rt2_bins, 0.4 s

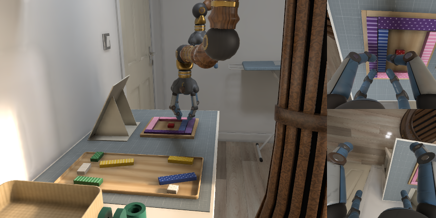R 635 -239 247, 0 0 -100, 0 100 0, 195, tips 0 -110 179, 109 0 179, 0 109 179, -109 0 179. L 458 73 61, 0 3 -100, 11 99 3, 48, tips 0 33 178, 32 0 179, 0 -35 179, -33 0 179. Base. Camera -465 1013 490, 72 -63 -29, -67 -74 -4

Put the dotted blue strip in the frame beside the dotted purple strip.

0 128 128 128 128 128 128 0 128 128 128 128 128 128 128 128 128 128 128 128 96 164 142 127 127 176 194 128 128 128 128 128 128 128 128 128 128 128 128 128 128 128
